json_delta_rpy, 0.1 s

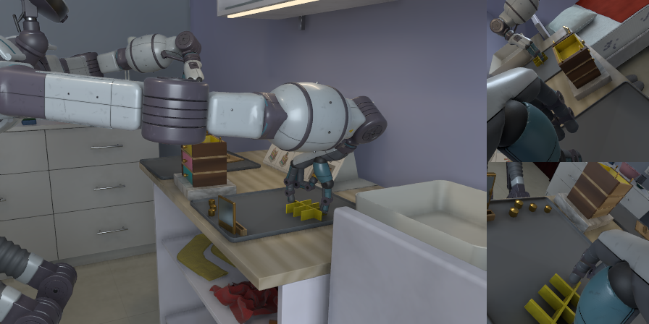R 848 -197 40, -3 4 -100, -64 77 5, 52, tips 22 9 153, 22 107 155, 8 54 93. L 588 429 221, 0 0 -100, -23 97 0, 23, tips 22 -36 153, 34 -80 155, 9 -80 154. Base. Camera 529 -1208 388, 15 96 -23, 99 -15 0

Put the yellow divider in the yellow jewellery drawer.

{"right": {"position": {"x": -0.1, "y": -0.3, "z": -2.3}, "grip": 0.44}, "left": {"grip": 0.20}}
